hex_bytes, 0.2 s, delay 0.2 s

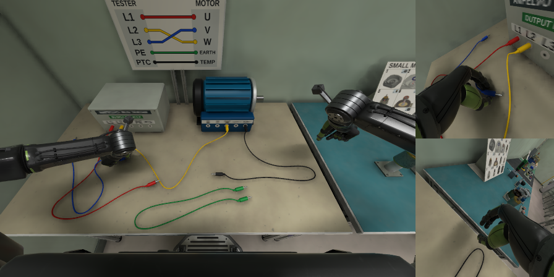R 438 442 357, -2 100 7, 95 0 30, 21, tips 15 29 124, 24 65 125, 7 65 125, -10 40 66, -22 39 60. L -370 565 342, 0 97 23, 100 0 -2, 22, tips 15 -28 125, 23 -65 126, 6 -65 125, -10 -41 65, -21 -39 58. Base. Head 0 52. Camera 584, 0 79 62, 100 0 0

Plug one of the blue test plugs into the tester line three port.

800800800800800800C7F8008008008008008008008008008008008008008008008017F77B68017C4876C8D800800800800800800800800800800800800800800800800800800800800
